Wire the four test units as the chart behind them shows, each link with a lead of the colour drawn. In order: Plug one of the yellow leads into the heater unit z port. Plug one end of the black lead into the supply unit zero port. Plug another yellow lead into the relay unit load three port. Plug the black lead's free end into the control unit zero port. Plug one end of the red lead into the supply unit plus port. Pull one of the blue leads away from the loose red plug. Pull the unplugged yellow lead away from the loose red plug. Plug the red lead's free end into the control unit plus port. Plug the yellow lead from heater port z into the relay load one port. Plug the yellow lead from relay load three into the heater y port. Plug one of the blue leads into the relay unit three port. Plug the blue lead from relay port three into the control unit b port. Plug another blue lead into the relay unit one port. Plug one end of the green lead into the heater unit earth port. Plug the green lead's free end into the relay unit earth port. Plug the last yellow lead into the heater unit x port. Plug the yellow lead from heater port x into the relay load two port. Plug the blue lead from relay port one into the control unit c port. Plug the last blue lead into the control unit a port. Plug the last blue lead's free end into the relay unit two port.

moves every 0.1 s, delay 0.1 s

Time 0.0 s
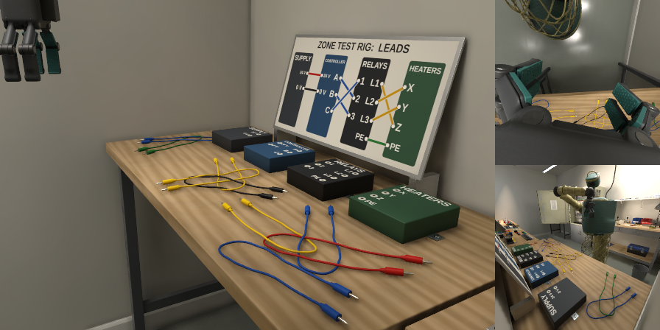C518 R407523440501600500485501599112e478451345

hold
B500500498
B501500493
B502500485
B503500477
B505500470
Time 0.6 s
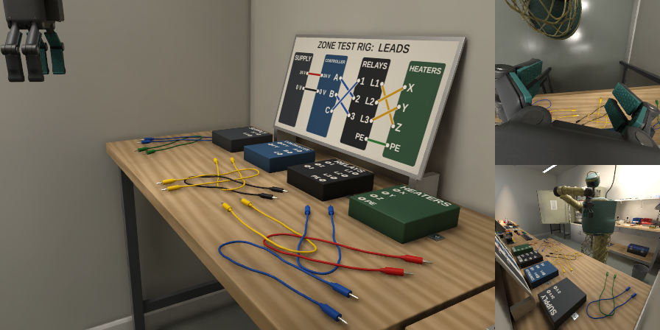C518 R410523439501600499488501599112e478451342

B506500463
R501500499 B506500456
B507500449
B508500444
B509499438
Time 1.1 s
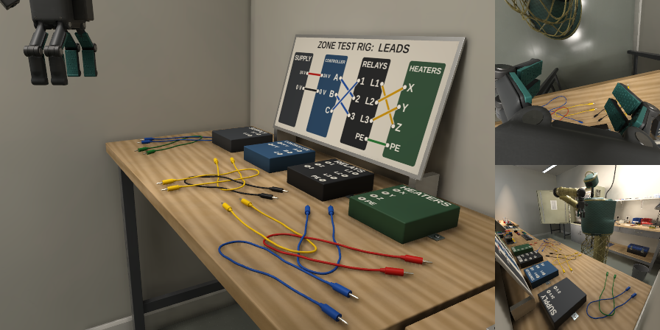C518 R427523427501600499504501600112e479451323

B510499433
B511499429
B511499426
B512499423
R500500500 B512499420
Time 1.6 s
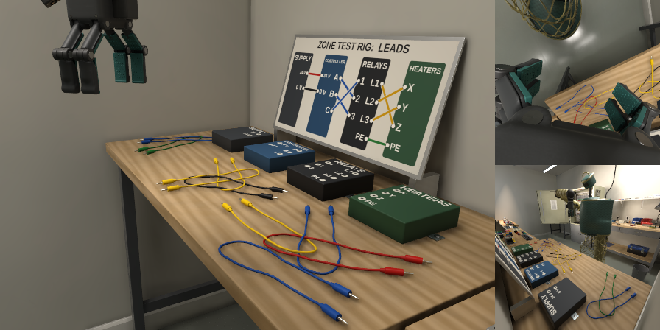C518 R451523404500600499530501595112e474451290

B512499417
B512499416
B512499416
B512499416
B513499417
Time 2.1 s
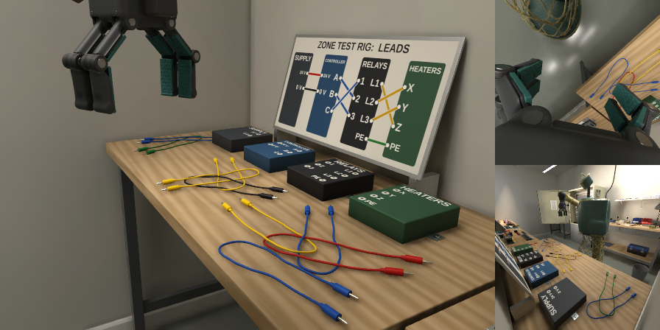C518 R470523369500600499558501581112e456451254

B512499419
B511499421
B511499424
B511499428
B510499432
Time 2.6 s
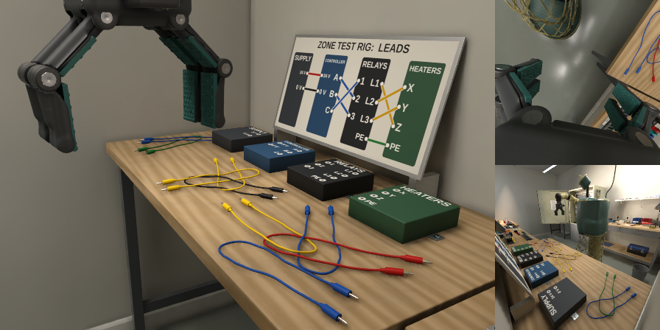C518 R477523332500600499580501560112e430451226

B510499436
B509499441
B507499448
B506499454
B506499460
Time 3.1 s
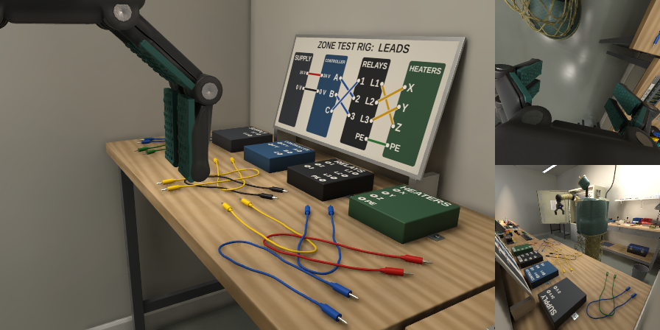C518 R475523303500600499591500541112e404451210

R500500501 B505500467
B504500475
B503500481
B501500489
R501500501
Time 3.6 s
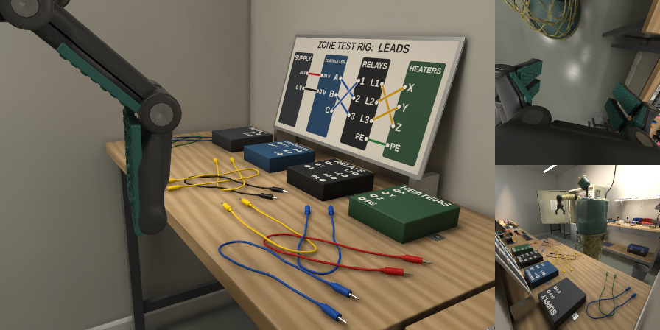C518 R472523291500600499595500532112e390451204

B496500499
B489500498
R499499501 B481500497
B474500496
R499499502 B468500495
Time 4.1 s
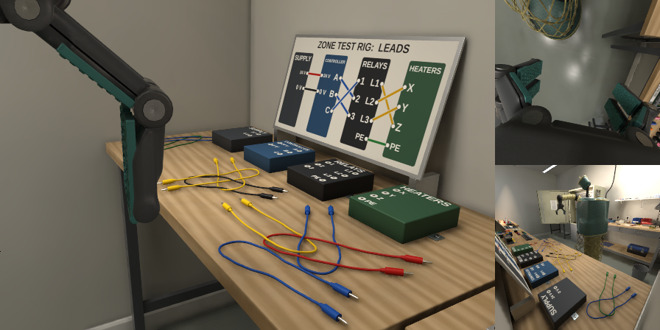C518 R470523296500600499595501531112e388451209

B461500494
B455500493
B450500493
B445500493
B440500493
